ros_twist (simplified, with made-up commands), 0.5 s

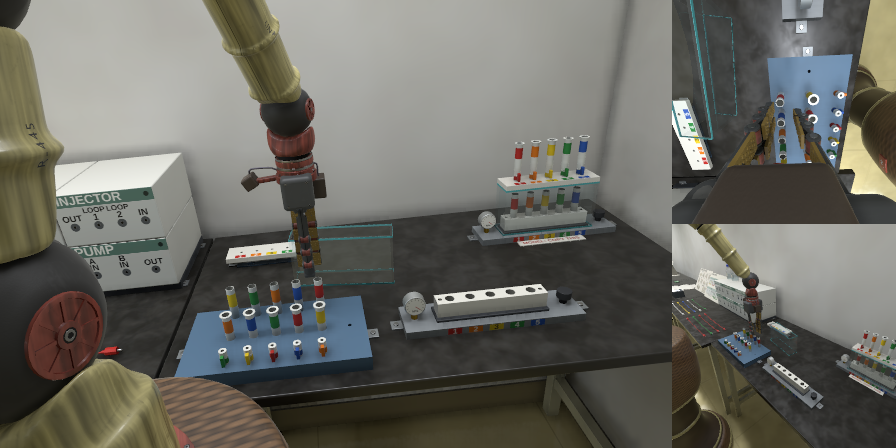R 434 -313 939, 0 -1 -100, -96 29 -1, 30. Base. Camera -278 -142 1352, 86 -28 -43, -35 -93 -9

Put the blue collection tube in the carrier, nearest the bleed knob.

twist: {linear: {x: 0.023, y: 0.052, z: -0.031}, angular: {x: 0.00, y: -0.02, z: 0.00}}
gripper: {position: 0.030}
cmd_vel: {linear: {x: 0.000, y: 0.000}, angular: {z: 0.000}}
